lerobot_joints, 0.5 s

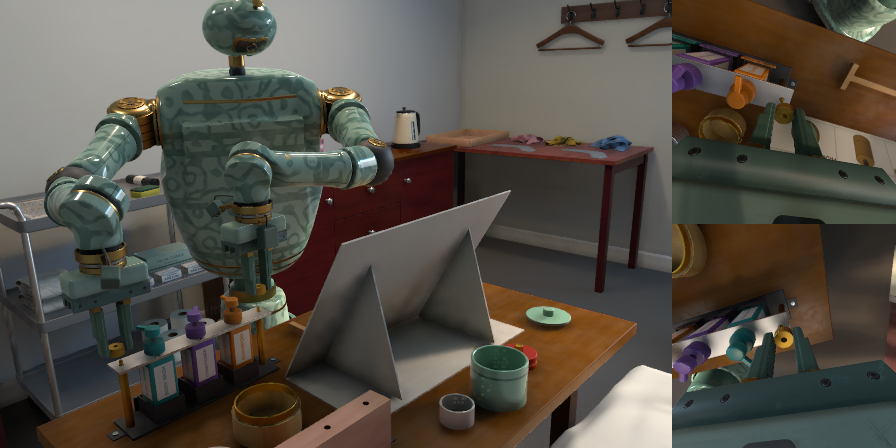R joints 77 22 -53 51 98 -122 -145, 631 -264 145, 0 0 -100, 45 -89 0, 23. L joints 82 2 -76 73 113 -121 143, 502 -34 160, -1 0 -100, -55 84 0, 23. Torso joints 319. Base. Camera 1479 -131 534, -94 23 -27, 25 97 -4
{"right_j1.pos": 76.5, "right_j2.pos": 22.3, "right_j3.pos": -52.7, "right_j4.pos": 51.4, "right_j5.pos": 98.2, "right_j6.pos": -121.9, "right_j7.pos": -144.6, "right_grip.pos": 21, "left_j1.pos": 81.8, "left_j2.pos": 1.9, "left_j3.pos": -76.0, "left_j4.pos": 73.4, "left_j5.pos": 112.5, "left_j6.pos": -120.9, "left_j7.pos": 143.0, "left_grip.pos": 21, "t1.pos": 319.0, "forward.pos": 0.0, "left.pos": 0.0, "turn_left.pos": 0.0}

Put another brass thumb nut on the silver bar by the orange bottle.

{"right_j1.pos": 76.5, "right_j2.pos": 22.3, "right_j3.pos": -52.7, "right_j4.pos": 51.4, "right_j5.pos": 98.3, "right_j6.pos": -122.0, "right_j7.pos": -144.6, "right_grip.pos": 17, "left_j1.pos": 80.0, "left_j2.pos": 1.1, "left_j3.pos": -76.0, "left_j4.pos": 71.9, "left_j5.pos": 109.4, "left_j6.pos": -118.7, "left_j7.pos": 141.6, "left_grip.pos": 17, "t1.pos": 319.0, "forward.pos": 0.1, "left.pos": -0.2, "turn_left.pos": 0.0}
